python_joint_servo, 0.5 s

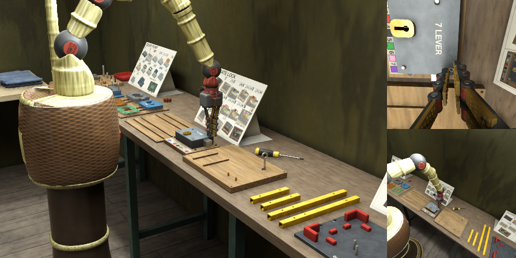R joints 3 31 38 84 1 27 67, 599 -26 72, 0 1 -100, 94 33 0, 7. Torso joints 410. Base. Camera -19 -1983 801, 25 91 -33, 96 -27 -1
arm.servo_j([0.052, 0.549, 0.663, 1.463, 0.015, 0.463, 1.167])
arm.gripper.move(0.007)
torso.move(0.410)
base.move(0.000, 0.000, 0.000)

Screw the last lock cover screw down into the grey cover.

arm.servo_j([0.051, 0.536, 0.674, 1.479, 0.008, 0.450, 2.381])
arm.gripper.move(0.000)
